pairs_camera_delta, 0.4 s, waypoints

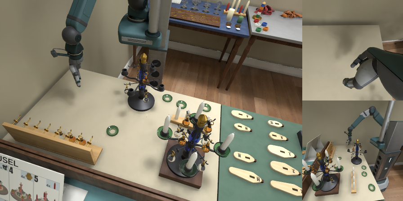R -357 -81 932, 17 97 18, -40 -10 91, 24, tips 15 20 124, 15 74 125, 7 43 74. Base. Camera 785, 8 -67 -73

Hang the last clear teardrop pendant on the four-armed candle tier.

position x=-15 y=+83 z=-54 rotation rx=-14.1 ry=-20.6 rz=-5.2 grip=+1 thumb thumb_x=+0 thumb_y=+0 thumb_z=+0 index index_x=+0 index_y=+0 index_z=+0 middle middle_x=+0 middle_y=+0 middle_z=+0 | base forward=+0 left=+0 turn_left=+0.0
